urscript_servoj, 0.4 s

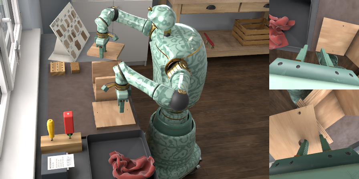R joints 115 33 -79 109 149 -127 -34, 466 -121 214, 1 1 -100, 39 92 1, 37. L joints 144 73 -116 122 145 -117 86, 419 343 186, 0 0 -100, 0 -100 0, 44. Torso joints 218. Base. Camera 623 1566 1215, -17 -79 -59, -98 17 6
servoj([2.0006, 0.5833, -1.3874, 1.8941, 2.6008, -2.2222, -0.5951]) # right
rq_move(169) # right
servoj([2.5098, 1.2737, -2.0223, 2.1217, 2.5344, -2.0403, 1.4975]) # left
rq_move(153) # left
set_torso([0.218])
set_base([0.000, 0.000, 0.0000])

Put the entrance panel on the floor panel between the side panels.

servoj([2.0946, 0.4779, -1.4768, 1.8711, 2.5848, -2.1015, -0.2907]) # right
rq_move(254) # right
servoj([2.5097, 1.2751, -2.0222, 2.1222, 2.5338, -2.0398, 1.4967]) # left
set_base([0.000, 0.000, 0.0001])
